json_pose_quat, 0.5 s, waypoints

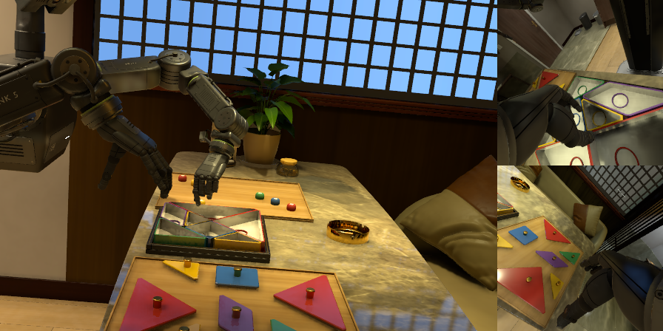R 365 -442 263, 0 0 -100, 100 0 0, 81, tips 13 -10 103, 18 89 104, 3 90 105, -11 90 102, -24 88 86. L 463 77 96, 3 8 -100, 47 88 8, 25, tips 13 -14 104, 13 -65 106, 5 -37 63, -8 -34 56, -18 -33 50. Base. Camera 504 -1380 539, 4 97 -23, 99 -2 10
{"right": {"position": [0.365, -0.442, 0.263], "rotation": [0.002, -0.707, -0.708, 0.000], "gripper": 0.081, "thumb": [0.013, -0.010, 0.103], "index": [0.018, 0.089, 0.104], "middle": [0.003, 0.090, 0.105], "ring": [-0.011, 0.090, 0.102], "little": [-0.024, 0.088, 0.086]}, "left": {"position": [0.463, 0.077, 0.096], "rotation": [0.003, 0.242, 0.969, 0.041], "gripper": 0.025, "thumb": [0.013, -0.014, 0.104], "index": [0.013, -0.065, 0.106], "middle": [0.005, -0.037, 0.063], "ring": [-0.008, -0.034, 0.056], "little": [-0.018, -0.033, 0.050]}, "base": [0.000, 0.000, 0.000]}

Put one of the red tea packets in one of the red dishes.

{"right": {"position": [0.365, -0.441, 0.263], "rotation": [0.001, -0.707, -0.707, 0.000]}, "left": {"position": [0.555, 0.175, 0.086], "rotation": [-0.008, -0.122, 0.992, 0.031], "thumb": [0.013, -0.013, 0.104], "index": [0.012, -0.065, 0.106], "middle": [0.005, -0.037, 0.062], "ring": [-0.008, -0.034, 0.055], "little": [-0.018, -0.033, 0.051]}, "base": [0.000, -0.001, 0.000]}
